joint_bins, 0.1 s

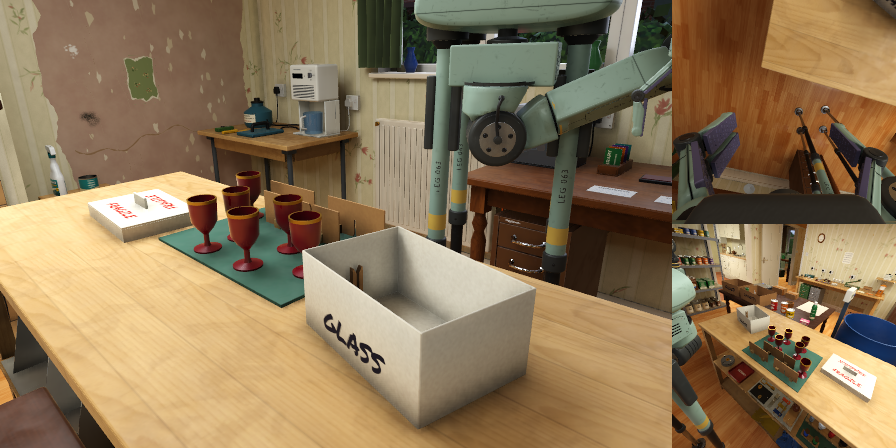R joints -104 111 58 105 -121 -112 -9, 503 279 1094, 0 1 -100, -9 -100 -1, 110. Torso joints 619. Base. Camera 1253 134 1208, -85 -41 -34, -43 90 -3

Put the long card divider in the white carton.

130 127 124 138 124 130 129 149 129 128 128 128
